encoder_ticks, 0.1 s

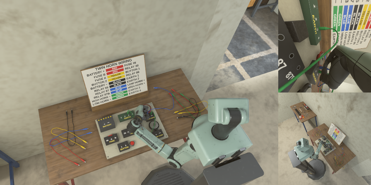R joints -36 3 102 -60 -88 9, 537 66 68, 5 -79 -62, 100 3 4, 0, tips 23 43 129, 25 65 132, 8 54 76, -14 52 67. Torso joints 676. Base. Camera -202 447 1574, 52 -21 -83, -33 -94 3
1643,2082,3212,1360,1046,2148,0,23,43,129,25,65,132,8,54,76,-14,52,67,676,0,0,2048

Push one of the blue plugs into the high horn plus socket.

1639,2084,3204,1353,1044,2150,0,25,52,125,27,56,127,8,54,77,-14,52,67,676,0,0,2048
